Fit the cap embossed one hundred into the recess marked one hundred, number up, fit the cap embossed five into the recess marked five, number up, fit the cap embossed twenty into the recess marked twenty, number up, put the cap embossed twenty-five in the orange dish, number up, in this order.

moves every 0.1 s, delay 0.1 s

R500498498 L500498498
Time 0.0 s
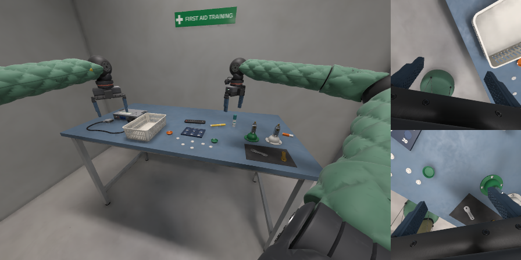C527 R556560433500600500581500559110e649519348 L398559409500600500581500559110e362522288

R495498497500502500500
R487498496500506500500
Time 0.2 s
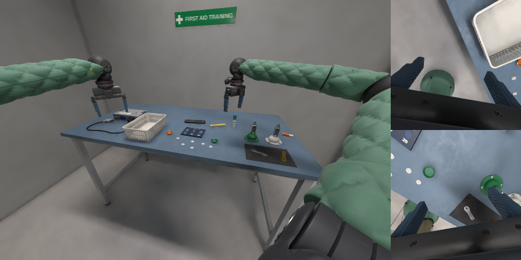C527 R556560433500600500581500559110e649519348 L398559409500600500581500559110e362522288

R474499495500511500500
R461500493500515500500 L499499498
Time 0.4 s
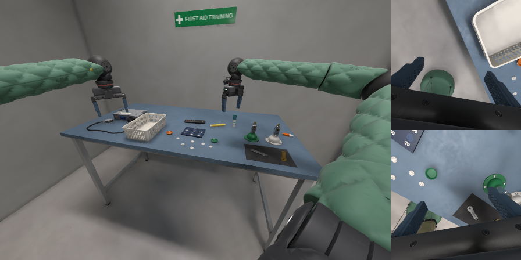C527 R552560433500600500584500554110e647516348 L398559409500600500581500559110e362522288

R452502492500518500500
R447504491501519500500
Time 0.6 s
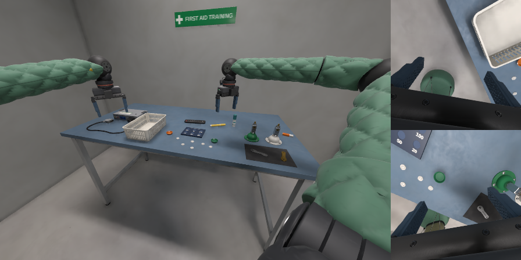C527 R543561431500600500590500544110e643509350 L397559409500600500581500559110e362522288

R448506492501519501500
R449509492500519501500
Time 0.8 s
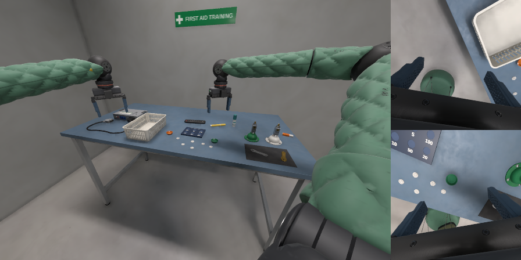C527 R532562430501600500595499531110e635500352 L398559409500600500581500559110e362522288

R451512492500519501500 L501498499
R450516492500519501500
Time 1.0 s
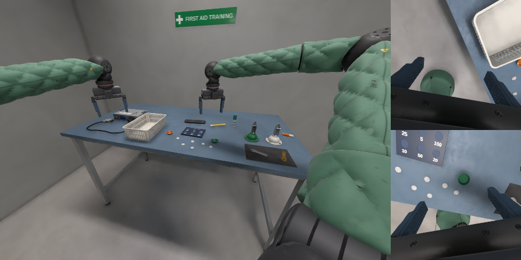C527 R522565429501600500598499517110e627493355 L398559409500600500581500559110e362522288

R452520492500519501500
R455523493501518501500
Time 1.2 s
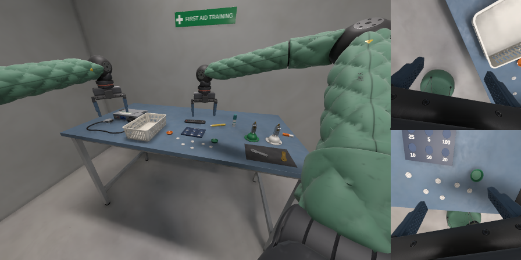C527 R512569427500600500600500503110e618488358 L398559410500600500581500559110e362522289

R458527493501519501500
R463531494500519501500
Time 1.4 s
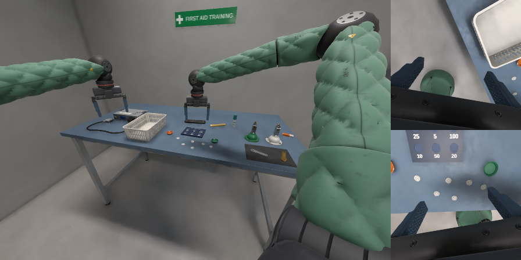C527 R502575426500600500600500490110e609484361 L398559409500600500581500559110e363522288

R471529495500517501500
R481521496500513500500e472505517
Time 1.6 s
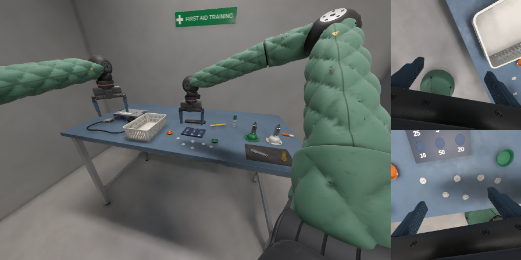C527 R495582425500600500597500477110e600481364 L398559410500600500581500559110e363522289

R491510497501508500500e485509514
R497503498e493509510
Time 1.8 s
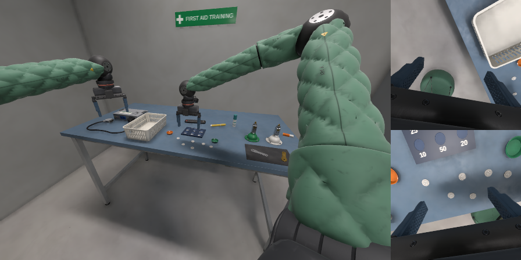C527 R492586424501600500595499469110e595481366 L398559409500600500581500559110e363522288

Re494506507
R500498499500500501500
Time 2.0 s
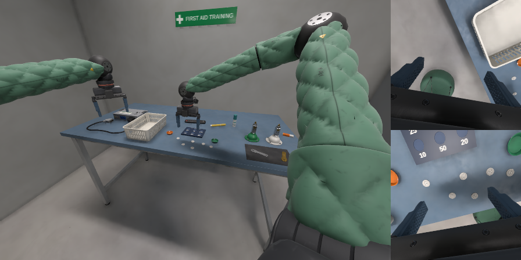C527 R491586424500600500595500467110e595482367 L398559409500600500581500559110e363522288

R500498499500500501460
R502504499500500500460
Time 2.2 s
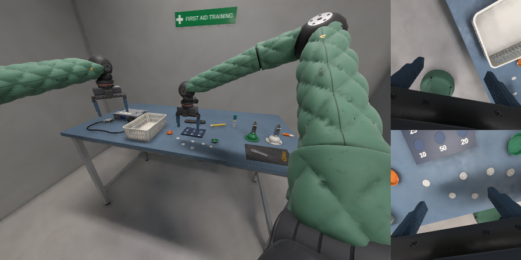C527 R491586424500600500595500467110e595482367 L398559409500600500581500559110e363522288

R505512500500500500460 L500499498
R509525501500500500460
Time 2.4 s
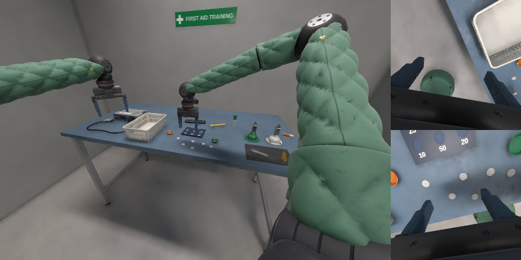C527 R492588424500600500595500467076e595483367 L398559409500600500581500559110e363522289

R514538501500500500463
R514538500
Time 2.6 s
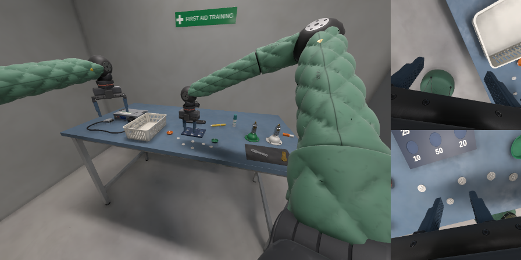C527 R494594425500600500595500467037e596485369 L398559409500600500581500559110e363522288

R511530500
R506515500
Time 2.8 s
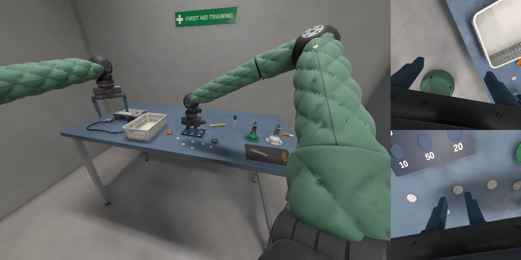C527 R497603425500600500595500467031e597488370 L398559409500600500581500559110e363522288

hold
R500499498
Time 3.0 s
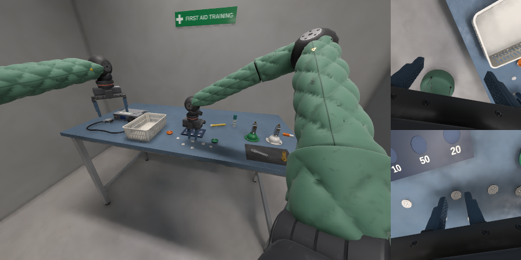C527 R498606425500600500595500467031e597490371 L398559409500600500581500559110e363522288

hold
hold
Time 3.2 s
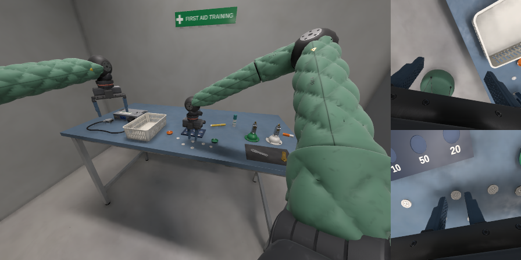C527 R498606425500600500595500467031e597490372 L398559409500600500581500559110e363522288

R500498499
hold
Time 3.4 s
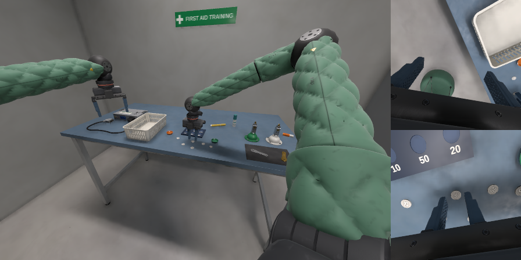C527 R498606426500600500595500467031e597490372 L398559409500600500581500559110e363522288

R500496498
hold
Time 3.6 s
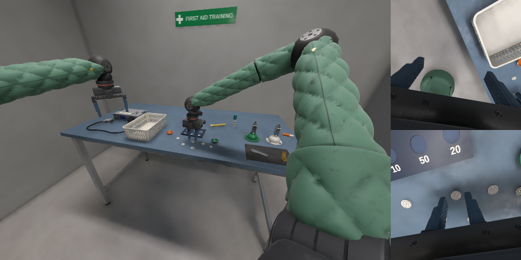C527 R498606425500600500595500467031e597490371 L398559409500600500581500559110e363522288

hold
R500498498
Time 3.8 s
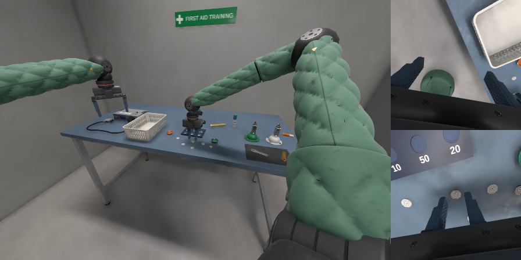C527 R498605425500600500595500467031e597490371 L398559409500600500581500559110e363522288

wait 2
R500503499
R500509498
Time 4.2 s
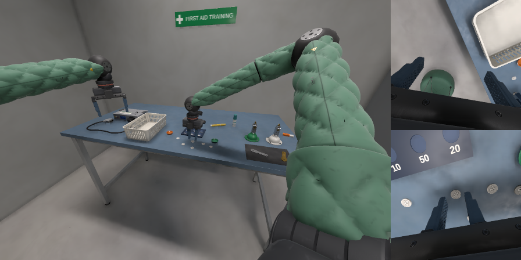C527 R498605425500600500595500467031e597490371 L398559409500600500581500559110e363522288

R500510498
R500508499
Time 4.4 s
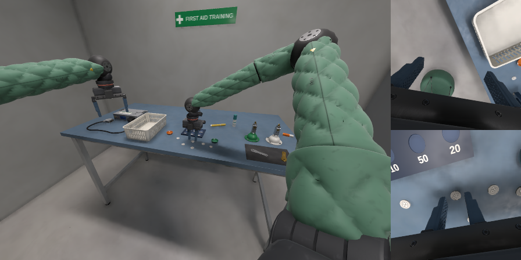C527 R498607425500600500595500467031e597491372 L398559409500600500581500559110e363522288

R500503499
hold
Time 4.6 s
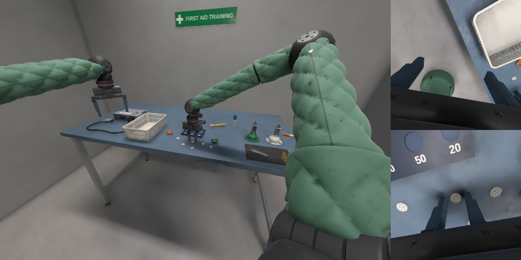C527 R498610425500600500595500467031e596491373 L398559409500600500581500559110e363522288

hold
R500498499500500500484
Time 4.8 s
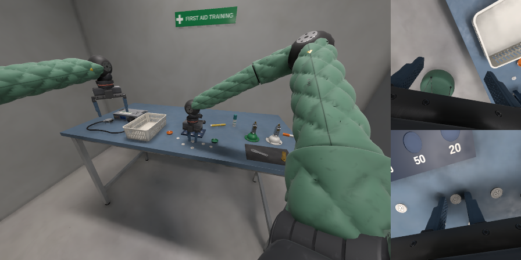C527 R498610425500600500595500467031e596491373 L398559409500600500581500559110e363522288

hold
hold
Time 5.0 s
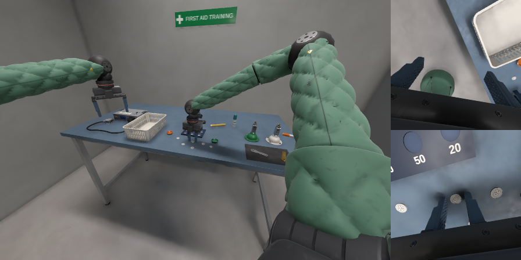C527 R498610425500600500595500467030e596491373 L398559409500600500581500559110e363522288

hold
hold
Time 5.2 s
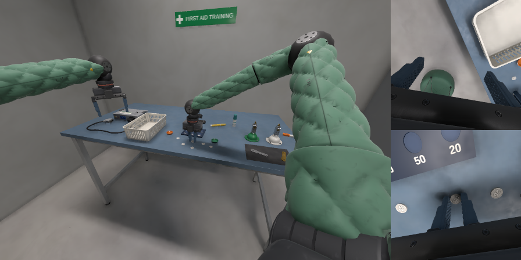C527 R498610425500600500595500467019e596492373 L398559409500600500581500559110e363522288

R500498498501500500496
hold
hold
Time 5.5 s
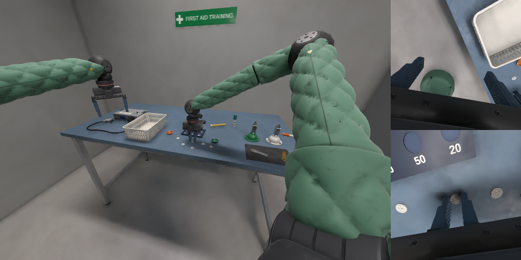C527 R498610425500600500595500467019e596491373 L398559409500600500581500559110e363522288

hold
R501491500
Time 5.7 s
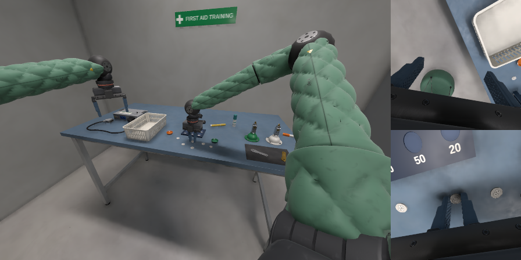C527 R498610425500600500595500467019e596491373 L398559409500600500581500559110e363522288

R503482504
R509477518
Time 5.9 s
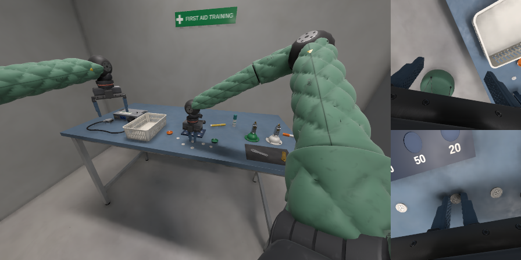C527 R498609425500600500595500467015e597491372 L398559409500600500581500559110e363522288

R511482523
R507491513 L500498499
